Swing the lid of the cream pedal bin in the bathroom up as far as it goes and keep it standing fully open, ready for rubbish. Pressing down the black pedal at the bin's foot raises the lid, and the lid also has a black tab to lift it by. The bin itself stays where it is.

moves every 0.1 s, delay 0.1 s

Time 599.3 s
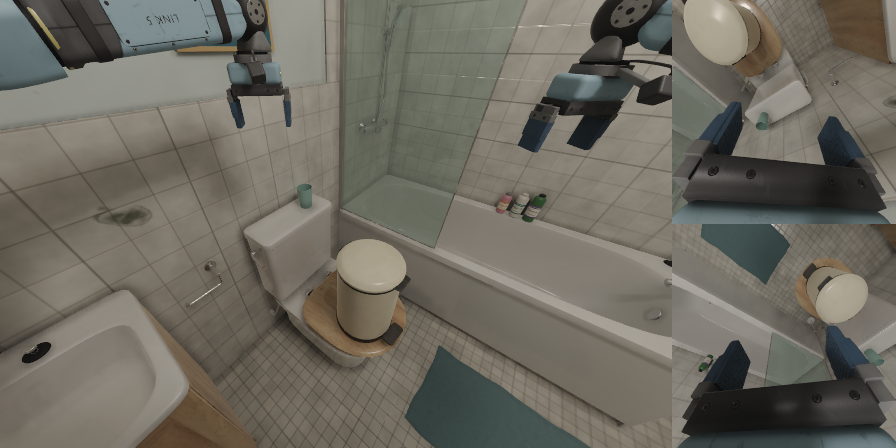C538 R597536355500600500401500488094e656508277 L456534384500600500401500488094e392501308

hold
R498505500
R496512500501501502500
R493523499501503504500
R489533499501504505500
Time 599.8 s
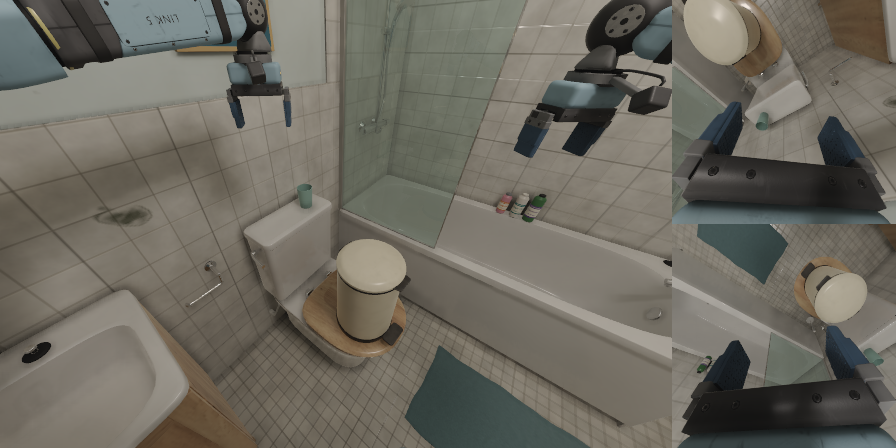C538 R596540355498600501401498490094e657509276 L456534384500600500401500488094e393501308

R486541499502505506500e504512499
R483547499502506507500
R482549499502506508500
R483550499503506508500
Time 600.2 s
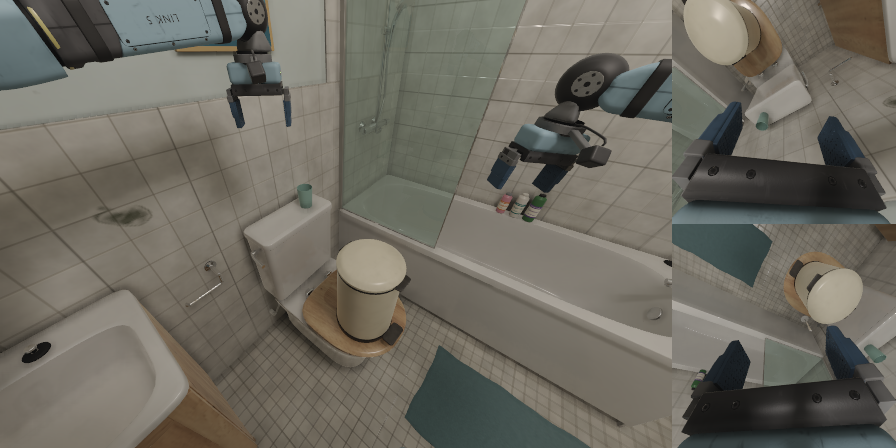C538 R589559355489599504401489498094e659515276 L456534384500600500401500488094e393501308

R483549499503506509500e504523502
R482549500503506509500e503521503
R483549500503507509500e501517504
R482549500503508510500e500512504
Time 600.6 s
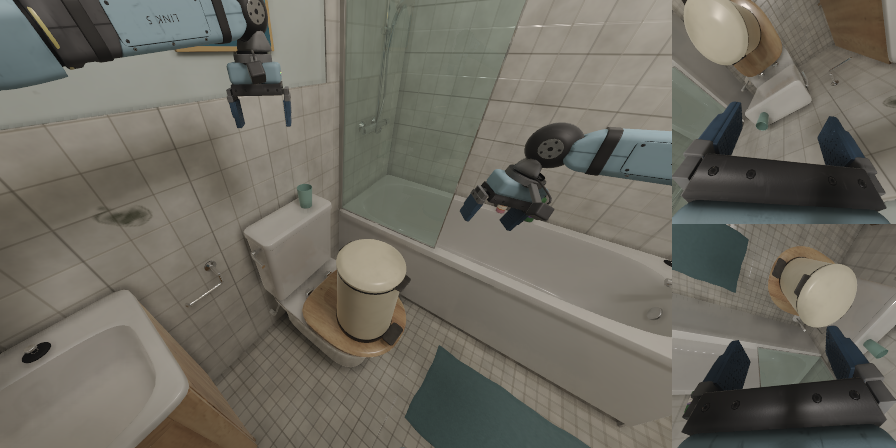C538 R581581355477597509403476507094e660524278 L456534384500600500401500488094e392501308

R482549500503508510500e499514506
R482549501503508511500e500522506
R483549502504508512500
R483549502504509512500
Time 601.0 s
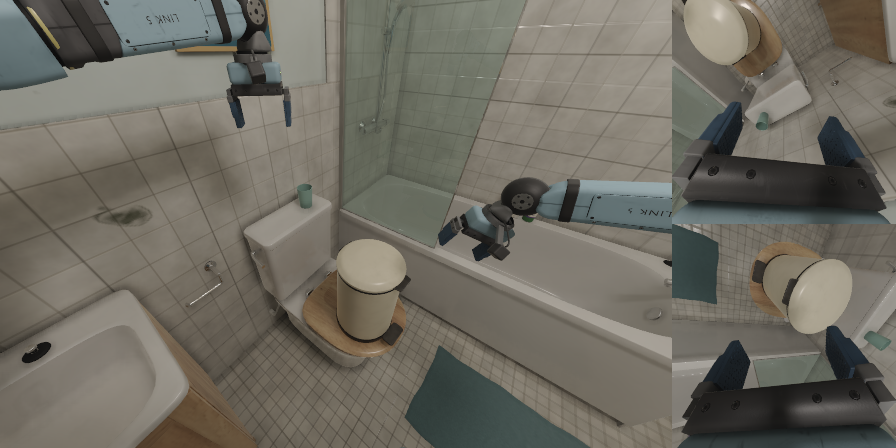C538 R573604355463591517410460517094e660531281 L456534384500600500401500488094e393501308

R482548502504510512500
R482547503504511513500
R483544504505511514500
R485540505505511514500
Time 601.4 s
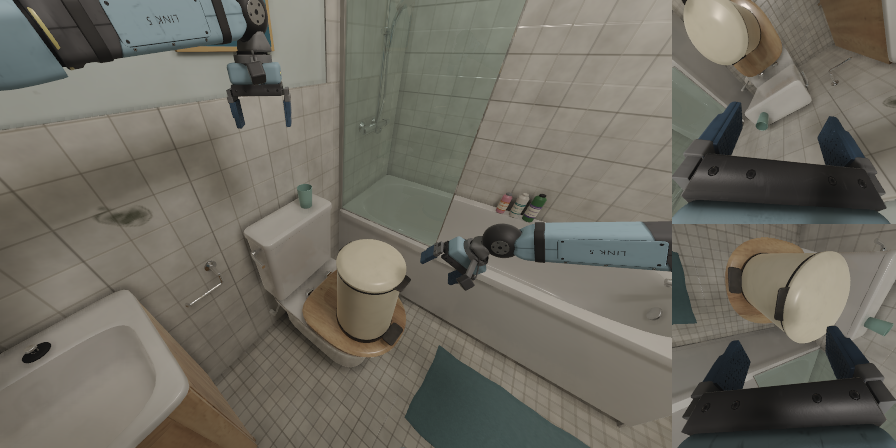C538 R565625356450582529423443527094e658540286 L456534384500600500401500488094e393501308

R487533505504511514500e495528506
R489526505504510513500
R491521504504509512500
R493516504504508511500
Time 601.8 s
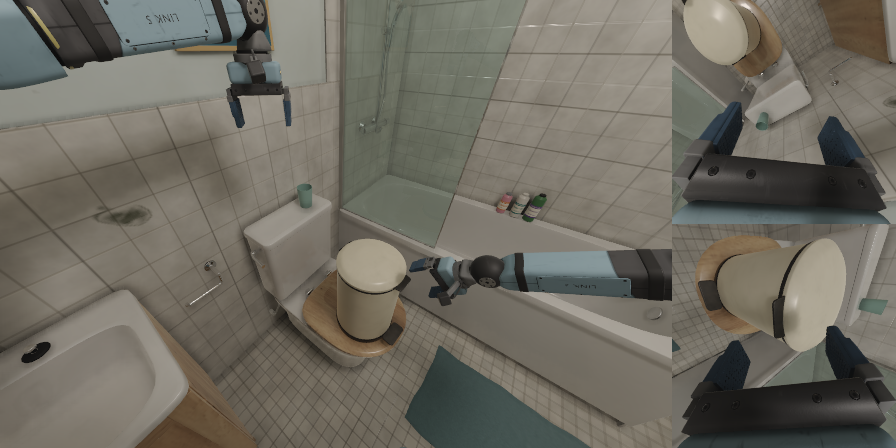C538 R559638358440568542441427534094e655551289 L456533384500600500401500488094e393501308

R495513505503507509500
R497509505502506507500
R498504503502504505500
hold
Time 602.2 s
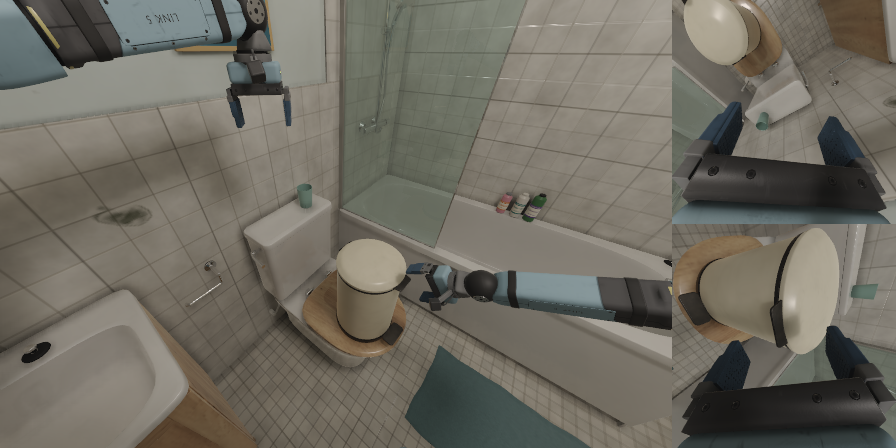C538 R557643360437559550454419537094e655566283 L456533384500600500401500488094e393501308

R500501501501501501500
hold
hold
hold
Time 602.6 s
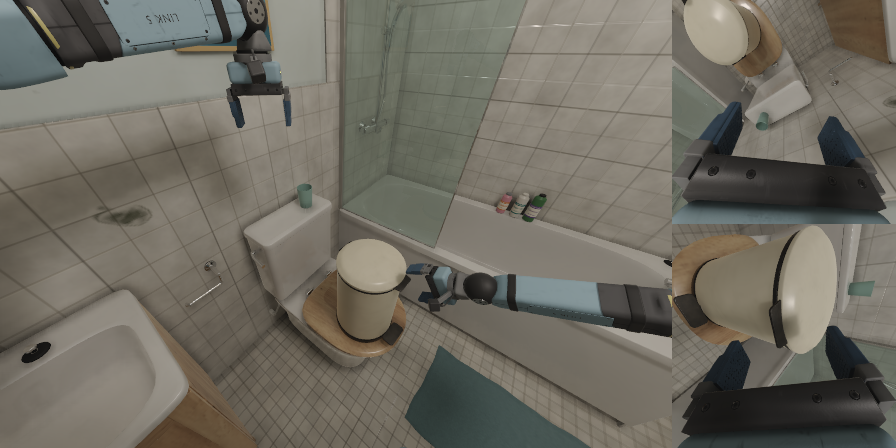C538 R557644360436557552456418536094e656570281 L456533384500600500401500488094e393501308

hold
R496503505
R490506511
R484509516499501500500
R481509518
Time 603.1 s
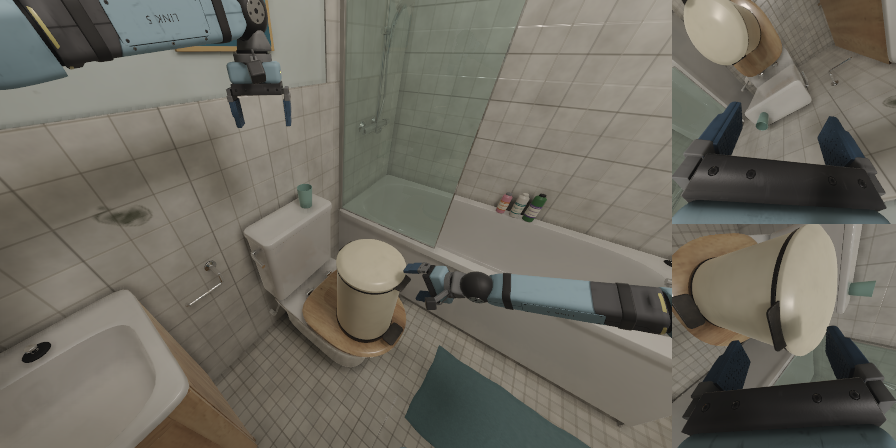C538 R555645362436557552456418536094e654572284 L456533384500600500401500488094e393501308

R483506516
R487501513
R491494508
R495487504500500499500
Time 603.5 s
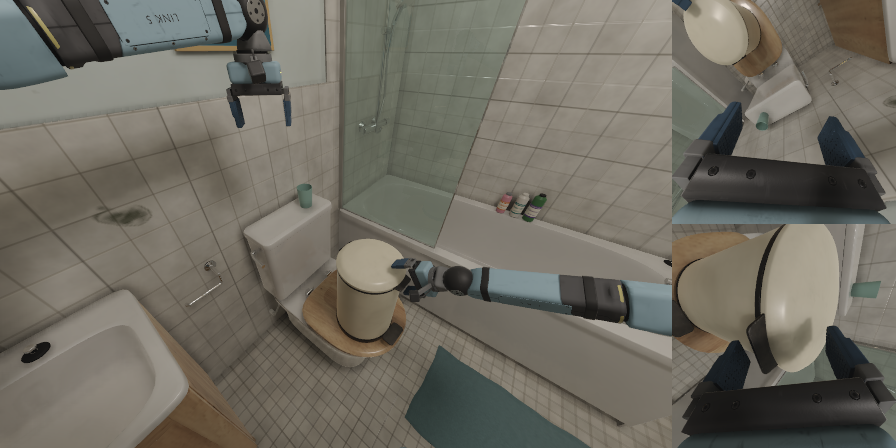C538 R548648369437557552456418537094e648576290 L456533384500600500401500488094e393501308

R498479503
R498471503
R495461504e505477504
R492453507e503474507
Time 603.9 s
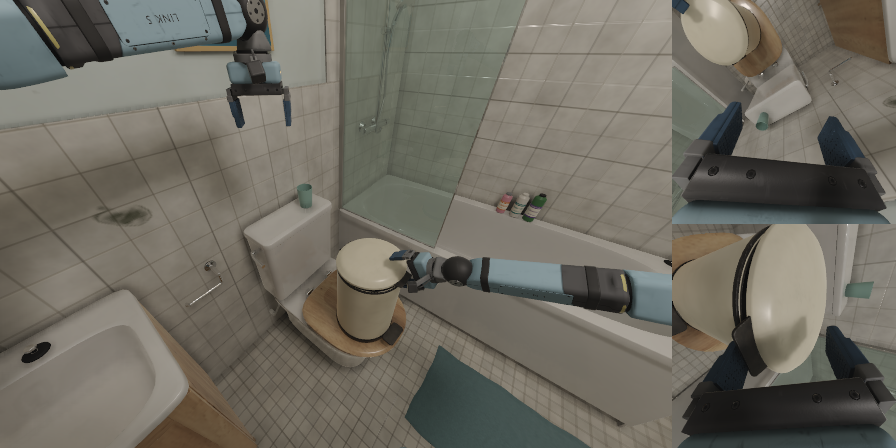C538 R546639371438558552456419538094e648571292 L456533384500600500401500488094e392501308

R489450510e501475509
R487451512e498477511
R484453515e494479514
R481454518e490482517
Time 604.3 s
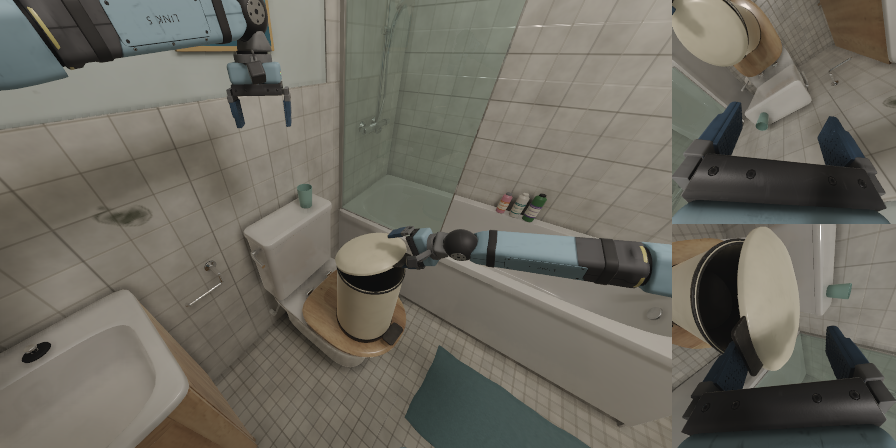C538 R542618375438558552456419538094e649561296 L456534384500600500401500488094e393501308

R478457521e485484521
R475460524e482486523
R473464526e478488525
R471468528e475488526
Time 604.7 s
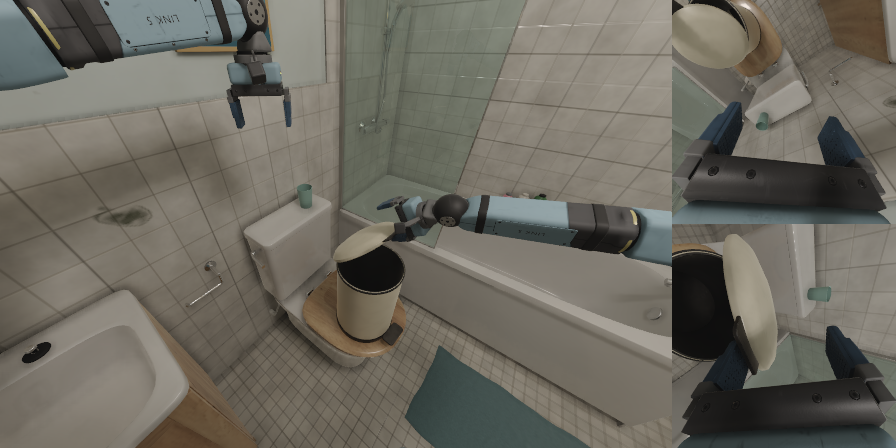C538 R532599384437558552455419537094e643553305 L456534384500600500401500488094e393501308

R469471530e471490527
R467475531e468491527
R467480531e466492526
R468484531
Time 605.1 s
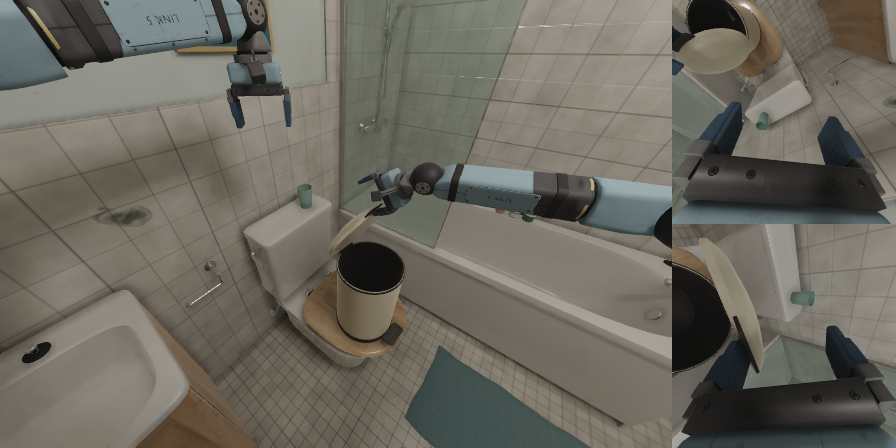C538 R519586397437558552455419537094e630549317 L456534384500600500401500488094e392501308

R472489527
R476493523
R480497520
R483498517
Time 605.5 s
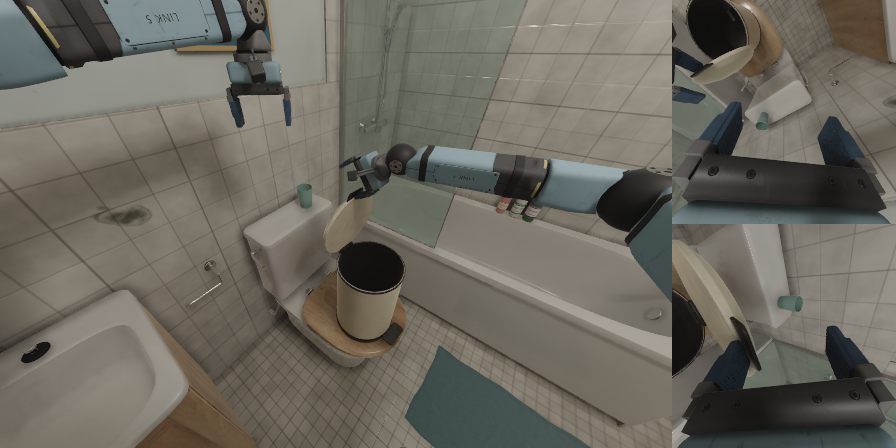C538 R506580409437558552455419537094e615547326 L456533384500600500401500488094e393501308

R486499513
R488500511
R491500509
R493500506
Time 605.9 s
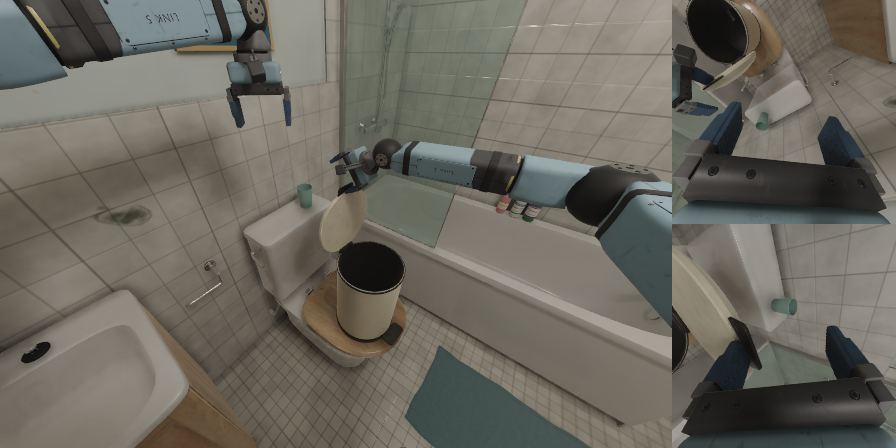C538 R499580416437558552455419537094e607547330 L456533384500600500401500488094e393501308

R497501503
R499501501
hold
hold
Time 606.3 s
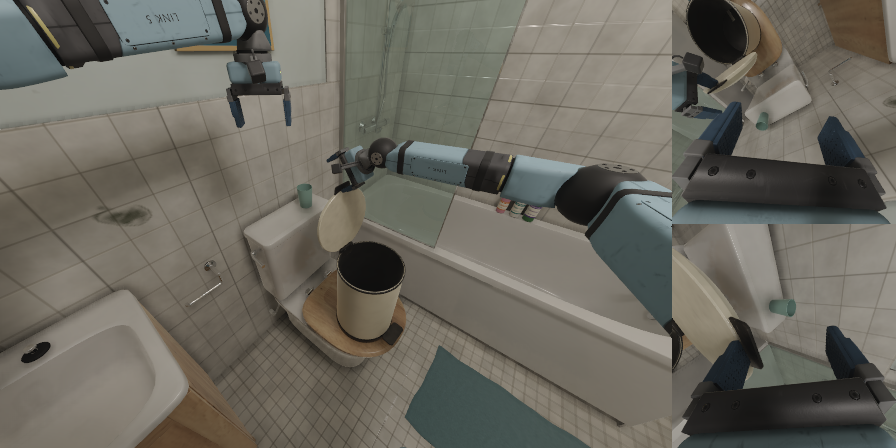C538 R497580418437558552455419537094e604548331 L456533384500600500401500488094e393501308

R505497496
R510494492
R516490487
R522488482
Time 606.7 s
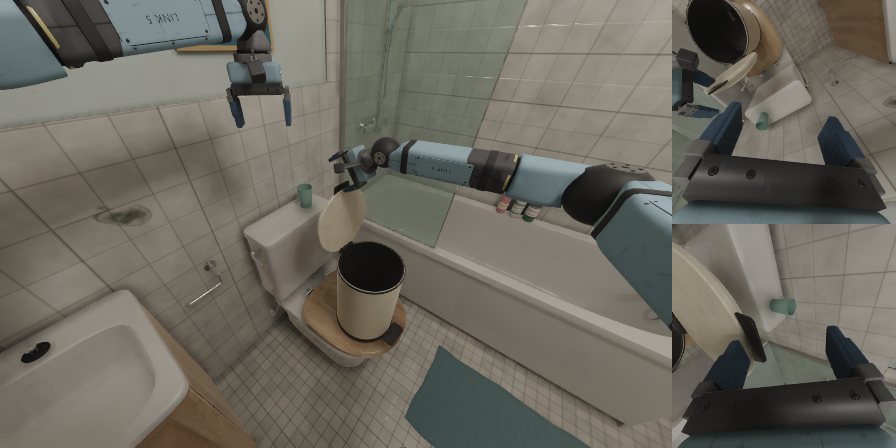C538 R499579416437558552455419537094e607547330 L456533384500600500401500488094e393501308

R527486478
R529484476e535489481
R527485478500500500500e531488482
R522488481
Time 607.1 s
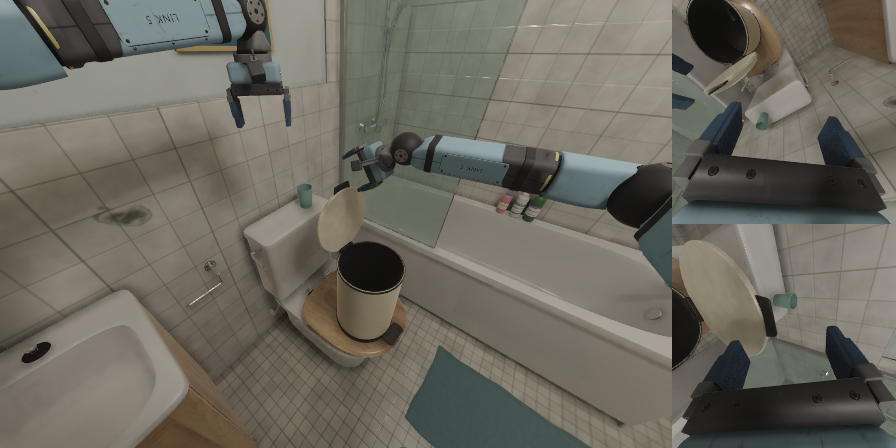C538 R511573407437558552456418537094e620544323 L456534384500600500401500488094e392501308

R515492486
R510493492
hold
hold
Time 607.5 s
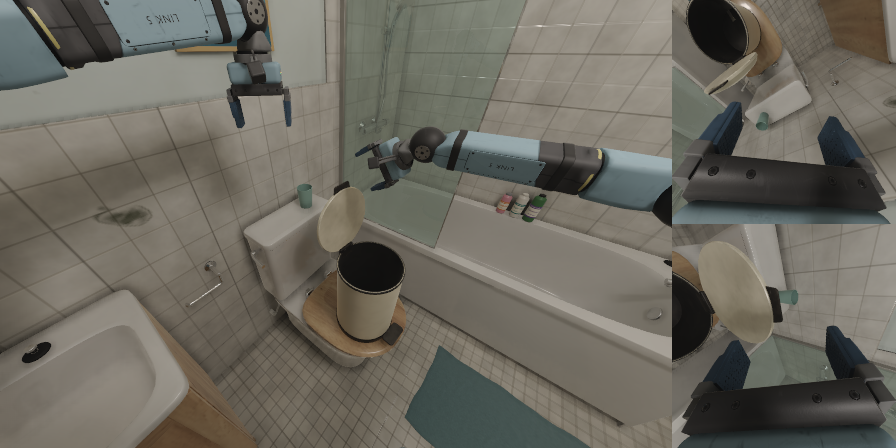C538 R518568400437558553456418537094e629541318 L456534384500600500401500488094e393501308

hold
hold
R501500500
hold
hold
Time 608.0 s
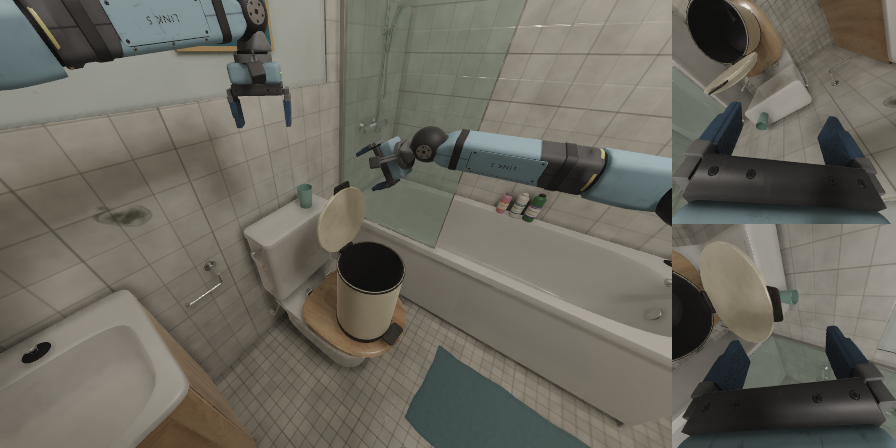C538 R518568400437558552456418537094e629541318 L456534384500600500401500488094e393501308

hold
hold
hold
hold
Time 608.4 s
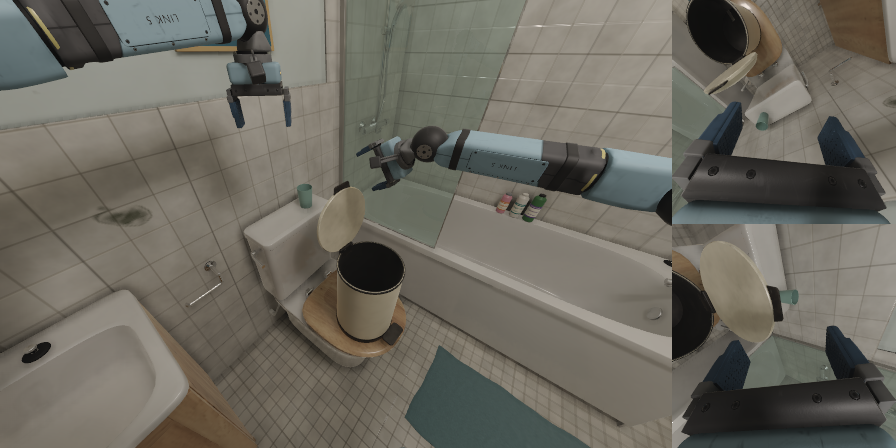C538 R518568400437558552456418537094e629541318 L456534384500600500401500488094e393501308

hold
hold
hold
hold
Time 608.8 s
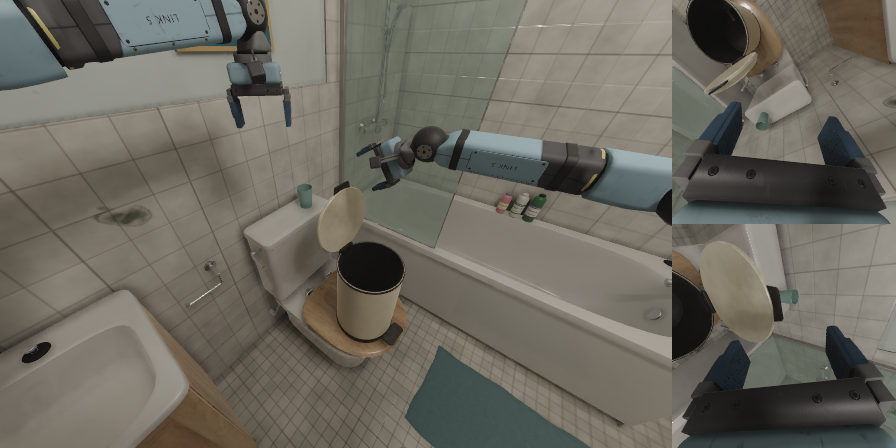C538 R518568400437558552456418537094e629541318 L456534384500600500401500488094e393501308

hold
hold
hold
hold
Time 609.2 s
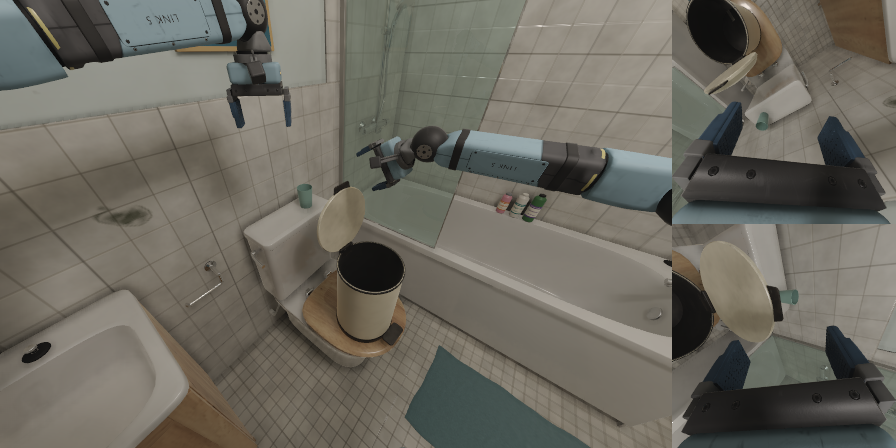C538 R518568400437558552456418537094e629541318 L456534384500600500401500488094e393501308

done
